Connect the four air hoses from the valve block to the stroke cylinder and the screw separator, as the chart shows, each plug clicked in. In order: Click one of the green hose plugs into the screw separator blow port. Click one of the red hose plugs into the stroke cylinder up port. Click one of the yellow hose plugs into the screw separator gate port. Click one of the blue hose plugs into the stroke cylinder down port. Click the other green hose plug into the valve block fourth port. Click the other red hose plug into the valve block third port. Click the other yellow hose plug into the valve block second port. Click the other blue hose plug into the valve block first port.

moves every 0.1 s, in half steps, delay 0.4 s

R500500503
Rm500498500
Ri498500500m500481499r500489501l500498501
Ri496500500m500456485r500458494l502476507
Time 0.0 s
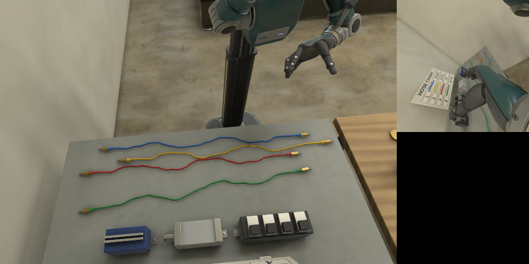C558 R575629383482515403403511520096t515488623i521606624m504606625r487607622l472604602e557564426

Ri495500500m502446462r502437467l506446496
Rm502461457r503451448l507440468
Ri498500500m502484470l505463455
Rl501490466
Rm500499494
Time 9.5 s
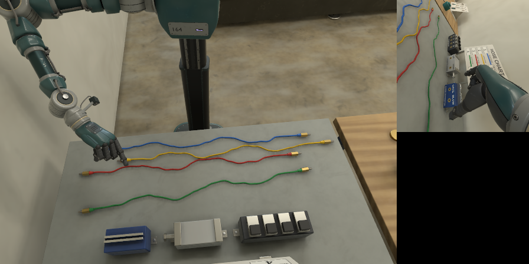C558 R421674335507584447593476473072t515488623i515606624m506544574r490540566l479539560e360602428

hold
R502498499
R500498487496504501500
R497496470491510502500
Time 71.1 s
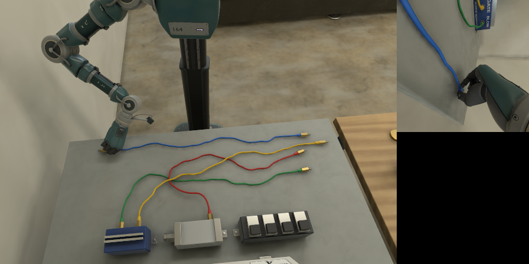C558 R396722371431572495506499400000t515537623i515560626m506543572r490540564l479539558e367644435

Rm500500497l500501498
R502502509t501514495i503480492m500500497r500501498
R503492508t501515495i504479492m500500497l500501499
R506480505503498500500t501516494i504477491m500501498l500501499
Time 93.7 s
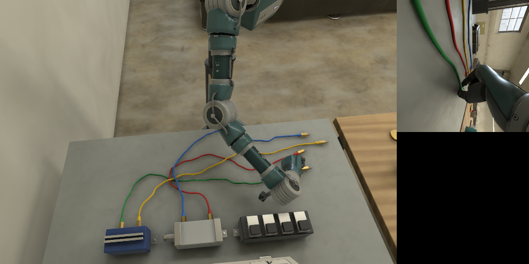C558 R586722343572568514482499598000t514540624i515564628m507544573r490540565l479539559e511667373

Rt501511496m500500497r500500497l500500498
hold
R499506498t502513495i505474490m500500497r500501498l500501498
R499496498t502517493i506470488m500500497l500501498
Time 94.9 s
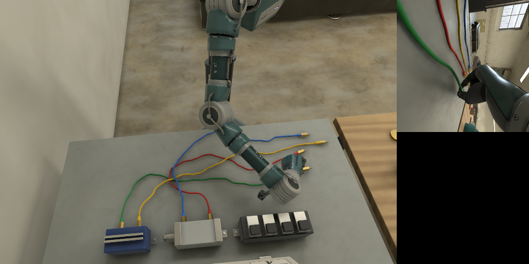C558 R585718342572569510487499599000t514538625i516559627m507545563r490542557l478541551e507667373

R457490492500540500500t502514496i502486496
R455498493499540498500t502513496i502487496
R448500491499540498500
R444500489500540500500i502485495
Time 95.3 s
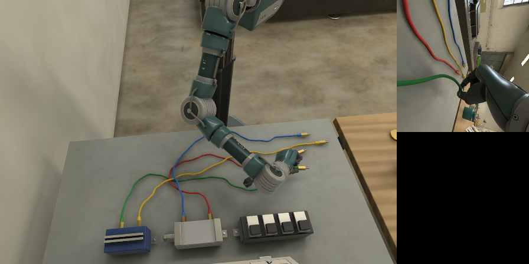C558 R577709340572569493510500599000t514538624i516559626m507545563r490543556l478542551e490667379

R444500489500540500500i502487496
R446500488500540500500e454500552
R444502489500538500500
R446500488500538500500
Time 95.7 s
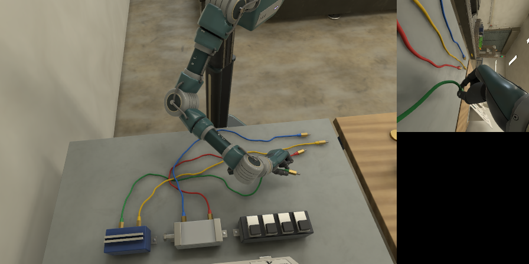C558 R568708337567569473537500593000t514538625i515560627m507545563r490543556l478542551e476666387

R447500489498540501500
R447500489498540501500
R447500489498540501500t503514495i502486495
R449500488500540500500t503513496i502487496
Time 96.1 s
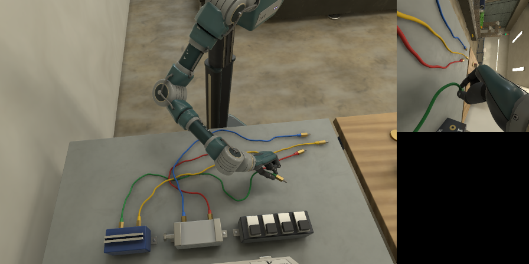C558 R556708333558569456561499579000t514538625i515560627m507545563r490543556l478542551e466665397

R452500488500540500500
R459502488498538501500
R469502488498538501500e496506538
R479502488500534500500e503510530
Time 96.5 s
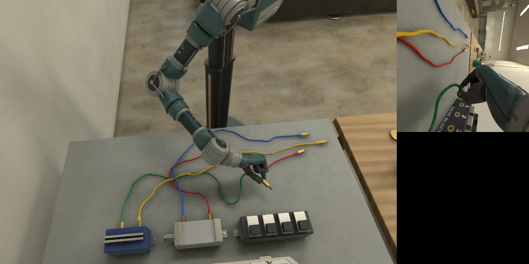C558 R545708330544569442580500560000t514538625i515559627m507545563r490543556l478542551e459664407

R484502489500528500500
R483506480498522501500
R479512471498518501500
R483516463500518500500
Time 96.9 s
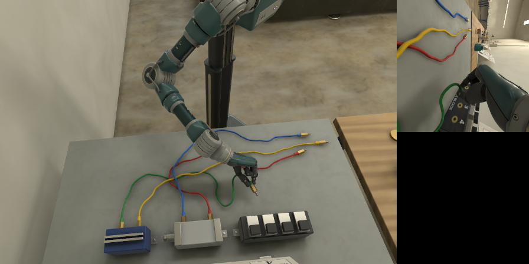C558 R536709327527569433593500536000t515538625i515560627m507545563r490543556l478542551e456664416

R491518462500518500500
R499518466500516500500
R504514472500512500500t501514495i502485495
R504508485t501513496i502486496
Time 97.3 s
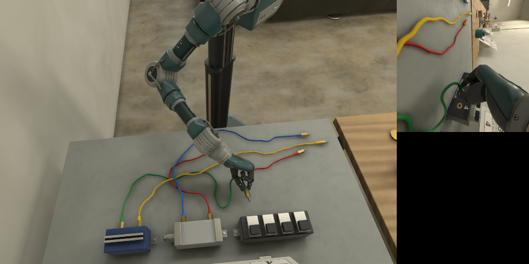C558 R532710322515569429598500520000t515538625i515560627m507545563r490543556l478542551e458666419

hold
hold
R501498504498500501500
hold
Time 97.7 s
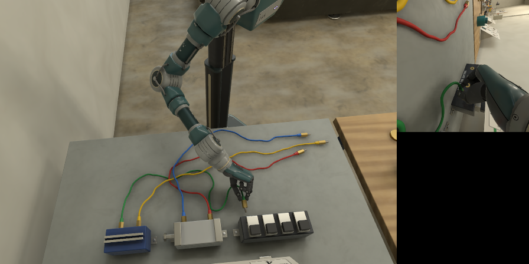C558 R530714314507569428600499509000t515538625i515560627m507545563r490543556l478542551e462670416

hold
hold
R503498498497502500500t502515494i503484494
R506498495494502499500i503483494
